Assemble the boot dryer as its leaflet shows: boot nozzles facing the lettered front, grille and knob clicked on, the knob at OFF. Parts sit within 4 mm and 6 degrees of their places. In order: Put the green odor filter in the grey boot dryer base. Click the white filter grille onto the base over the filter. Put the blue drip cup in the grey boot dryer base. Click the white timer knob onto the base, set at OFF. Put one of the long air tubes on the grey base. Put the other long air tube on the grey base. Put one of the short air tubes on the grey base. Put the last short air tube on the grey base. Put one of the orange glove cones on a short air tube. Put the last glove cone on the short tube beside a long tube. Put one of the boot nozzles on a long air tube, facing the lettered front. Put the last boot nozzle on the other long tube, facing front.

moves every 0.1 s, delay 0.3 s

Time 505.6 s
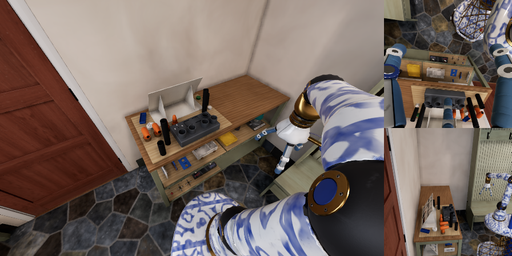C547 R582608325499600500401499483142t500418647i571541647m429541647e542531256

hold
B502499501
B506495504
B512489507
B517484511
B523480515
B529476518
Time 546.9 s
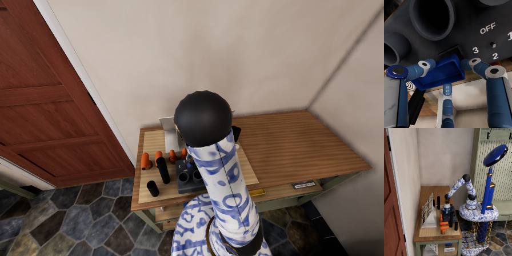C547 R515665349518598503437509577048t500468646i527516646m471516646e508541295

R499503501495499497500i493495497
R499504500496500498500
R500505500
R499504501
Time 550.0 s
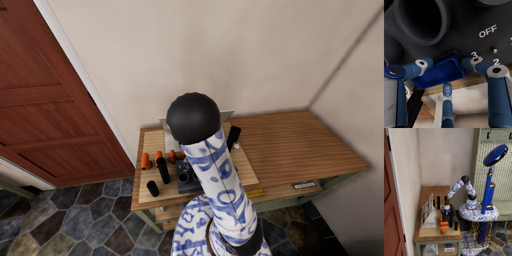C547 R513669349518598503437509577057t500462647i531517646m468517647e505543298

Ri501501500
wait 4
R501486501t500494500i505503500m495503500
R504471503t500489500i510506500m490506500
R513464509500501501500t500489500
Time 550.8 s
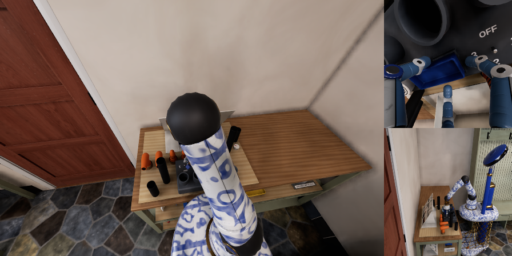C547 R513669349518598503437510577067t500459647i536521647m464520647e505543298

R523463517499503501500
R529463522499505502500
R531464523499506503500
R532466524498506503500
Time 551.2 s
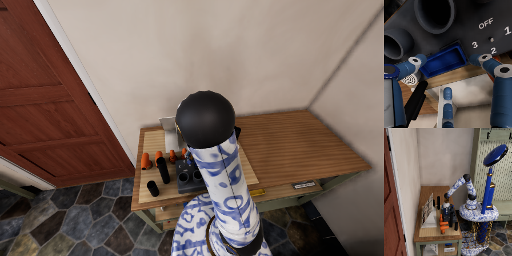C547 R516659351517598503438509578084t500450647i543525647m457525647e511539293

R534468524498507503500
R537470524499507503500e506503512
R539472523499507503500
R541476523499507503500
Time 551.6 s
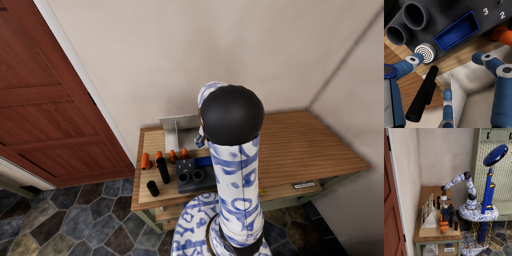C547 R531641363512599499445508583090t500447647i546526647m454526647e521537294

R544480523499507503500
R546485521499506503500
R548490519500506503500
R549496518500507503500
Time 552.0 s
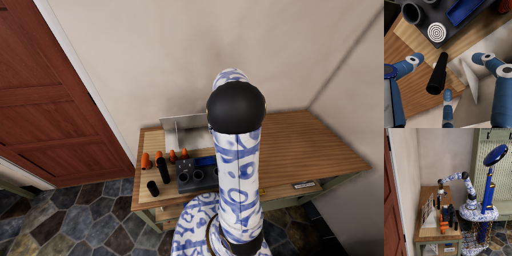C547 R546631371507600497452506588090t500447647i546526647m454526647e523538300

R548503516500507503500
R543517514500506503500
R535528510501506503500
R521530506501505502500e511516519
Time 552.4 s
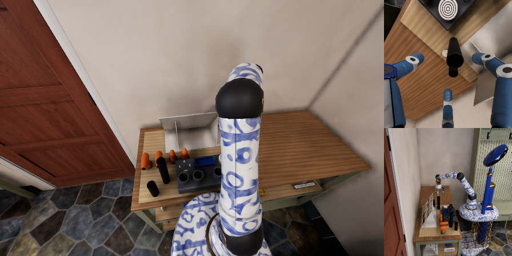C547 R566626380501600495461505592090t500447647i546526647m454526647e530544313

R509526502501503501500e503511512
R502515500501502501500
R500505500
hold
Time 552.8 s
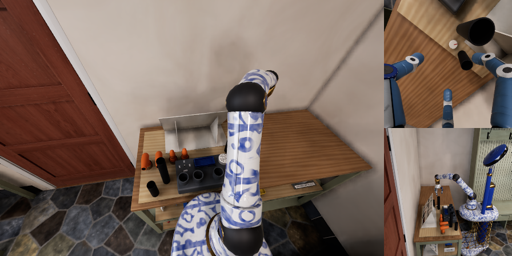C547 R581636385496600494469504595090t500447647i546526647m454526647e538553324

hold
hold
hold
R498513500499500499500
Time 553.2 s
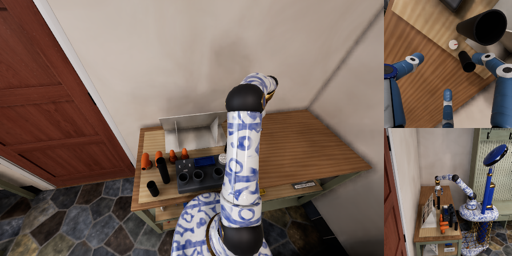C547 R582640385495600495471503596090t500447647i546526647m454526647e539554325

R497528500
R498535501
R500537500
R500538500
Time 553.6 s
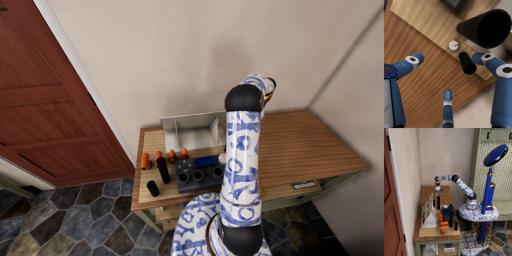C547 R581644385496600494471504596090t500447647i546526647m454526647e538555326

R500538500
R500537499
R500537499e501517513
R500537500
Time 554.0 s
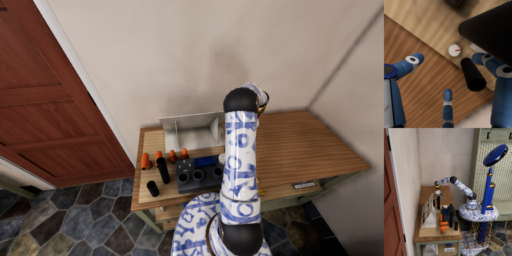C547 R581661385495600494471504596090t500447647i546526647m454526647e539560331

R500535500
R501528500
R500520500
R500510500
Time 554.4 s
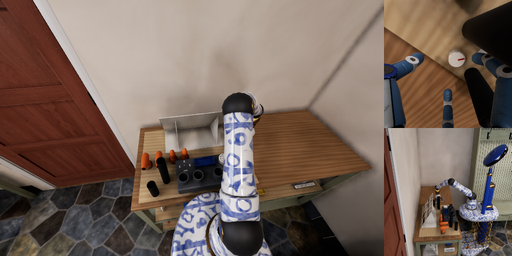C547 R581680385496600494471505596090t500447647i546526647m454526647e541570338

hold
R500500499
hold
Rt500503500i498499500m503499500
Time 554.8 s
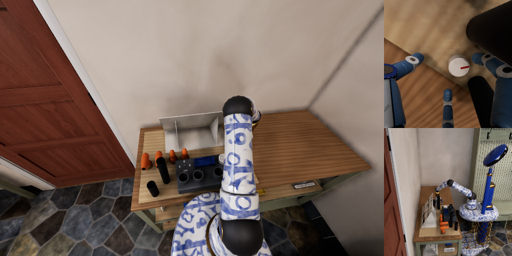C547 R581685385496600494471504596090t500447647i546526647m454526647e542573340

Rt500509500i493496500m507496500
Rt500512500i490494500m511494500
Rt500512500i490494500m510494500
Rt500512500i490494500m510494500
Rt500512500i490494500m510494500
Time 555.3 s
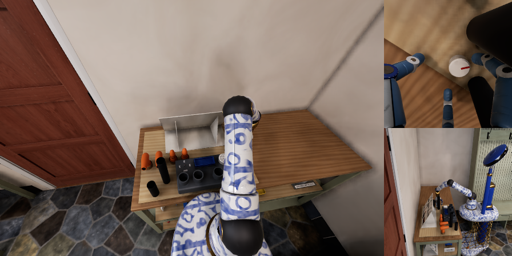C547 R581686385496600494471504596085t500450647i544526647m456525647e542573340

Rt500512500i489494500m511494500
Rt500512500i489494500m511494500
Rt500512500i489494500m511494500
Rt500512500i489494500m511494500
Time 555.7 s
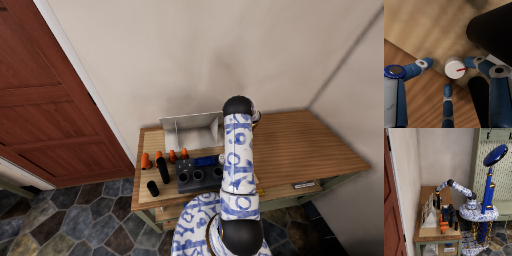C547 R581686385496600494471504596057t500465647i532519647m468518647e542573340

Rt500505500i490494500m509495500
Rt500506497i491495496m509495496
Rt500518490i476486485m523486485
Rt500529482i465480472m535480472
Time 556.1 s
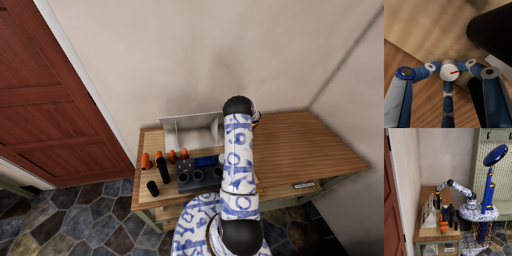C547 R581685385496600494471504596032t500478647i522513648m479512648e542573340

Rt500531481i463479470m537479470
Ri464480472
Rt500529482
hold
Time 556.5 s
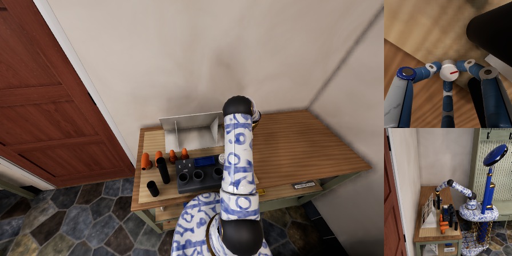C547 R581685385496600494471504596029t500479646i521512647m480511647e542573340

hold
R501485499500499500500
R503471498500498500500
R508463493500493500500
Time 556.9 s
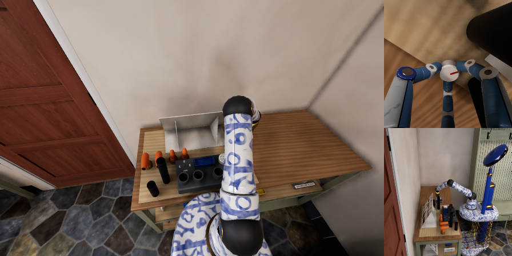C547 R581685385496600494471504596028t500480646i520512646m480511647e542573340

R514461487500487500500e502477483
R519464479500483500500
R522469472500482500500
R522473465499482500500
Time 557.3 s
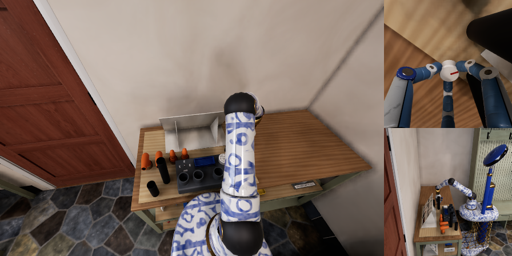C547 R583675384496600495466504594028t500480646i520512646m480512647e542566336

R517478461499482500500
R507481458499482500500
R496484457499482500500
R483487459500483500500
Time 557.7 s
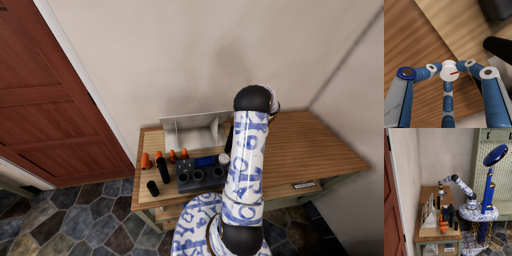C547 R592661372498600495442503582028t500480646i520512646m480512647e545555325

R472488463500482500500
R464490469499482500500
R460491474499482500500
R457491478499482500500
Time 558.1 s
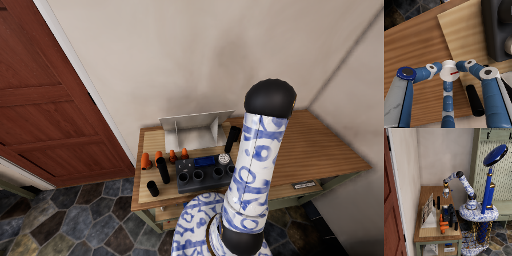C547 R591653353499600495422502563028t500480646i520512646m480512647e544543309

R455492481499482501500
R454492485499482501500
R453491489500483500500
R452490491500482501500
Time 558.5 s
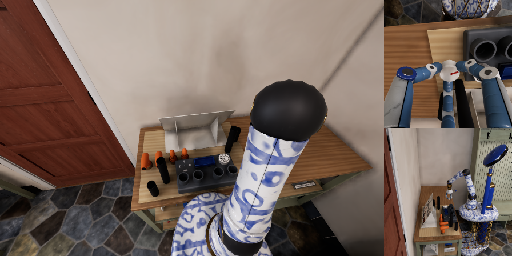C547 R574649341501600496408503539028t500480646i520512646m480512647e540534291

R452490494499482501500
R452490498499482501500
R451489501500482501500
R451489504500482501500
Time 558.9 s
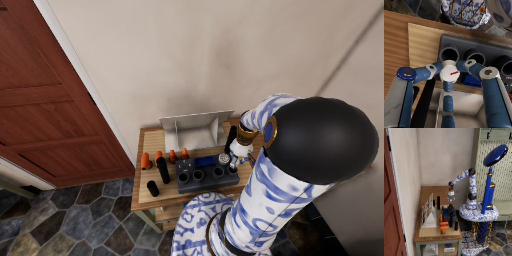C547 R553645336502600497401503512028t500480646i520512646m480512647e539531275

R451491507500482502500t500527484i463480472m537479470
R451493510500482502500
R451496511500483501500
R452502513500482501500
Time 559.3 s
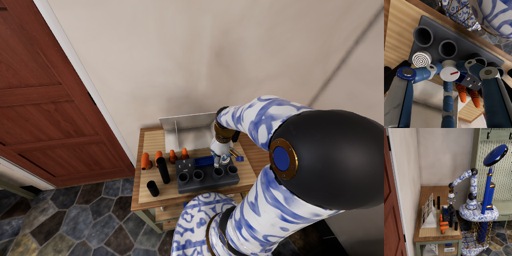C547 R530640336504600497402503481028t500480646i520512646m480512647e537531272

R454509514500482501500
R459521513500482502500
R466531512500482502500
R476538509500482501500e474511529
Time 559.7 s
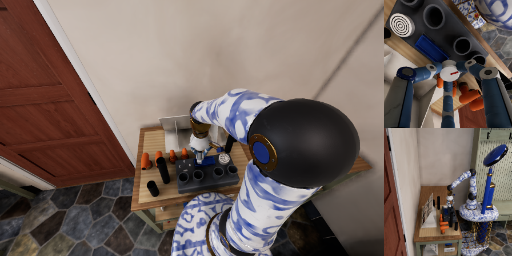C547 R512639340504600498409503458028t500480646i520512646m480512647e533531277

R484542506501483501500
R491537503501487501500
R497528501501490501500
R499515500
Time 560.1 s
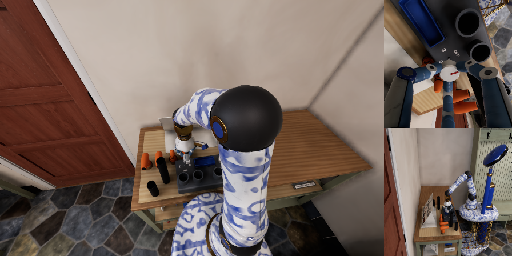C547 R497651345504600498424501435028t500480646i520512646m480511647e522535290

R499505500500498501500
hold
hold
R501504500501501502500
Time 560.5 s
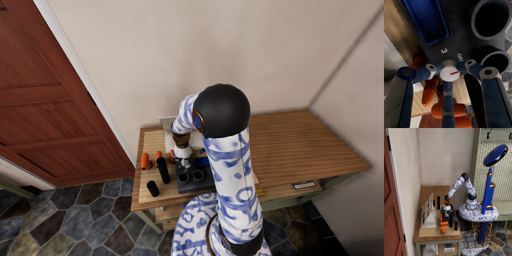C547 R495663346503600499435502424028t500480646i520512646m480511647e517539298

R501507501501502503500
R501508501
R500508500
R500508499
